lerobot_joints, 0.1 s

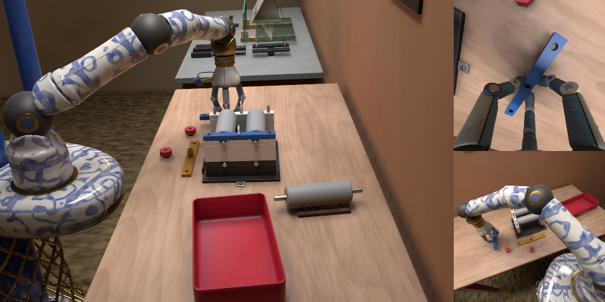R joints -39 61 53 65 -48 78 -22, 332 513 38, 4 -6 -100, -33 94 -7, 25, tips 0 -18 149, 19 11 147, -19 11 147. Torso joints 467. Base. Camera 934 -811 627, -38 81 -44, 92 39 -6
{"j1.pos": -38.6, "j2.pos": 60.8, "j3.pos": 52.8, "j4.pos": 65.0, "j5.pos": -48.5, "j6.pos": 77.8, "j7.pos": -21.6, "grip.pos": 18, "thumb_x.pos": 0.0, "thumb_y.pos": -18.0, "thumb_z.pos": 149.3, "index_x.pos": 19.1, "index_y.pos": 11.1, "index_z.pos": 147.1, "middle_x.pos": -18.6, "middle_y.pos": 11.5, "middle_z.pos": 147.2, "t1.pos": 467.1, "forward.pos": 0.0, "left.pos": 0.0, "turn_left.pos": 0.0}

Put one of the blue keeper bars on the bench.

{"j1.pos": -38.7, "j2.pos": 61.8, "j3.pos": 52.0, "j4.pos": 65.8, "j5.pos": -49.0, "j6.pos": 75.9, "j7.pos": -21.1, "grip.pos": 7, "thumb_x.pos": 0.0, "thumb_y.pos": 2.9, "thumb_z.pos": 139.4, "index_x.pos": 11.1, "index_y.pos": -2.5, "index_z.pos": 141.1, "middle_x.pos": -10.2, "middle_y.pos": -2.4, "middle_z.pos": 141.0, "t1.pos": 467.2, "forward.pos": 0.0, "left.pos": 0.0, "turn_left.pos": 0.0}
